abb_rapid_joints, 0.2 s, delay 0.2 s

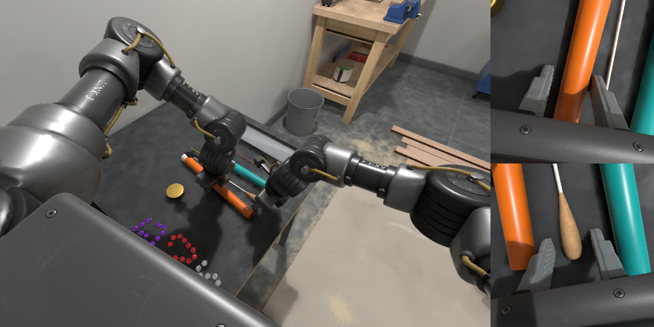R joints 74 -10 -100 76 -56 -15 -90, 458 171 15, 7 37 -93, 98 -18 0, 41. L joints 92 33 -129 117 -70 -26 70, 443 332 17, 15 27 -95, 96 -25 8, 42. Torso joints 790. Base. Head 29 51. Camera 117 37 640, 56 30 -77, 48 -88 0
T_ROB_R: MoveAbsJ [74.1,-10.1,-100.5,75.5,-55.9,-14.5,-89.6], vmax, fine, tool0;
T_ROB_R: g_MoveTo 41.3;
T_ROB_L: MoveAbsJ [91.9,32.6,-129.1,116.9,-69.8,-25.7,70.3], vmax, fine, tool0;
T_ROB_L: g_MoveTo 42.0;
Set_torso [789.8];
Set_base [0.0,0.0,0.0];
Set_head [28.6,50.7];

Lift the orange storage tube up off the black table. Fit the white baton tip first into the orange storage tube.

T_ROB_R: MoveAbsJ [74.0,-10.2,-100.4,75.5,-56.0,-14.8,-89.1], vmax, fine, tool0;
T_ROB_R: g_MoveTo 9.3;
T_ROB_L: MoveAbsJ [91.9,32.5,-129.1,116.7,-69.7,-25.6,70.3], vmax, fine, tool0;
T_ROB_L: g_MoveTo 18.0;
